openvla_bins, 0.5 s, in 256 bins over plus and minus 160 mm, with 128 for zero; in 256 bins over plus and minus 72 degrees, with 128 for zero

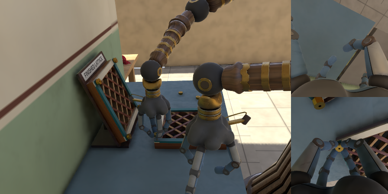R 47 154 1184, 9 90 42, 96 -19 19, 19, tips 0 -20 178, 19 0 178, 0 19 178, -19 0 178. L 183 210 804, 9 90 42, 85 15 -51, 33, tips 0 26 163, 146 0 157, 0 -26 162, -146 0 158. Base. Camera 713, -9 -90 -42

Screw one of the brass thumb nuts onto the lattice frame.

129 136 132 128 129 129 5 128 127 129 130 128 129 128 130 129 127 129 129 128 128 128 128 128 128 43 128 128 128 128 128 128 128 128 128 128 128 128 128 128 128
